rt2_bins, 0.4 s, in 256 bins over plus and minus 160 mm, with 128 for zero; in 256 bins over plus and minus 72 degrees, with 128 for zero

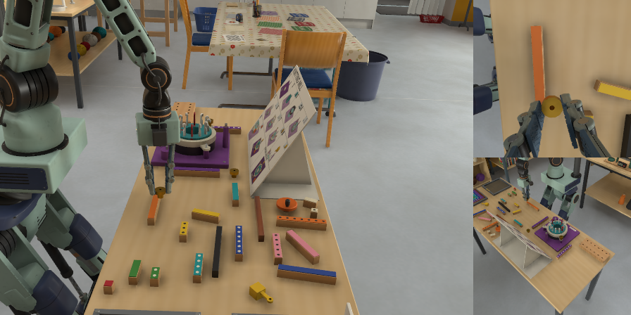R 330 -29 99, 0 -1 -100, 97 25 0, 26. Base. Camera 497 -1003 686, 2 89 -46, 100 0 4

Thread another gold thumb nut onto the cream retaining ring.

0 118 199 137 128 128 196 222 128 128 128
